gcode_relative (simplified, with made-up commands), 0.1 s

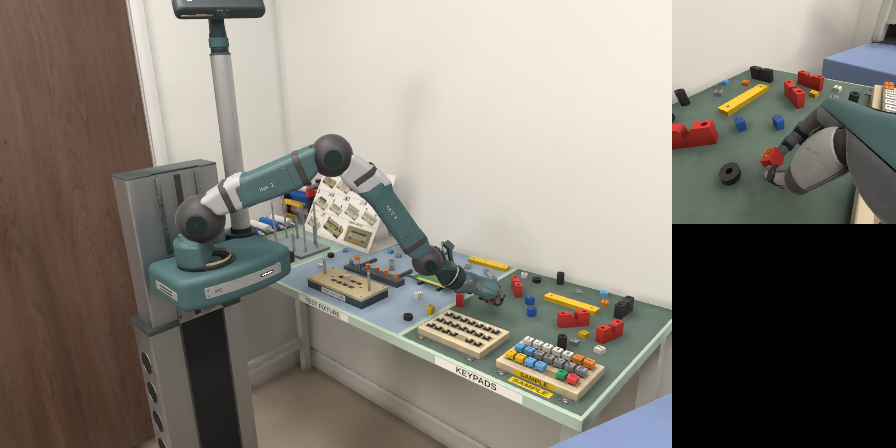R 473 592 897, -12 65 -75, 98 19 0, 6, tips 17 32 124, 16 62 126, 7 45 63. Base. Camera 1137 -514 1518, -72 63 -30, 67 74 -6

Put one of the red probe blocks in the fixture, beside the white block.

G91 G1 X-0.1 Y-0.2 Z3.9 A0.0 B0.0 C0.0 S0.0
